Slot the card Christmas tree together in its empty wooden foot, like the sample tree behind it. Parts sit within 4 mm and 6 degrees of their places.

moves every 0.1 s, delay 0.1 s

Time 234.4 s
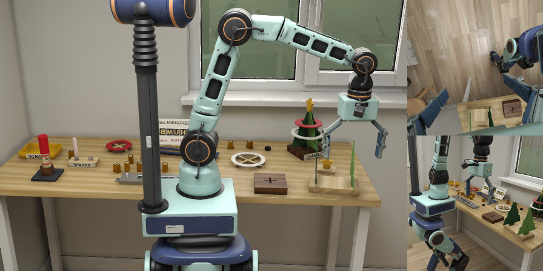C522 R606645570500600500400500498138e522553580

hold
B505502494
B515506481
B524510469
B525511469
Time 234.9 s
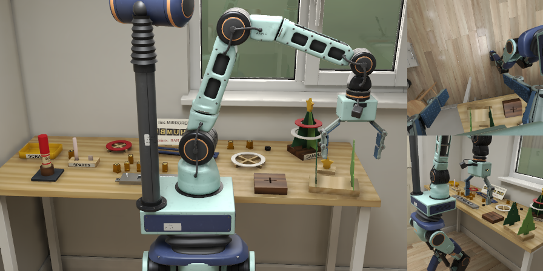C522 R603645570500600500400500503138e519553584

B516507480
hold
hold
hold
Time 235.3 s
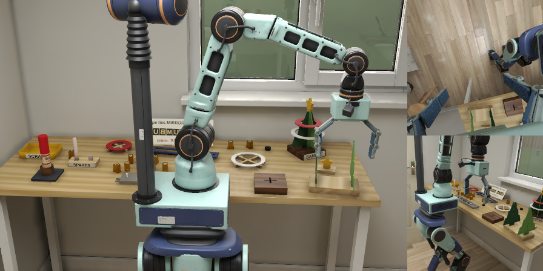C522 R601645570500600500400500507138e518553587

hold
hold
R500500511500500500460
R501499524500500500460
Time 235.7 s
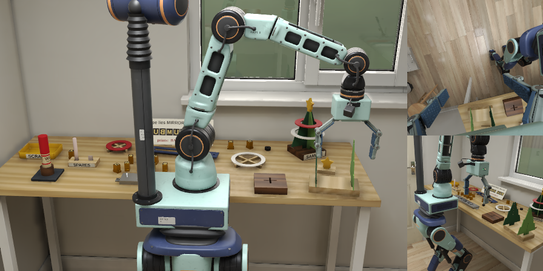C522 R601645572500600500400500507137e518553587

R501499537500501500460
R502499545500502500460
R502499550500502500460
R502500552500502500460
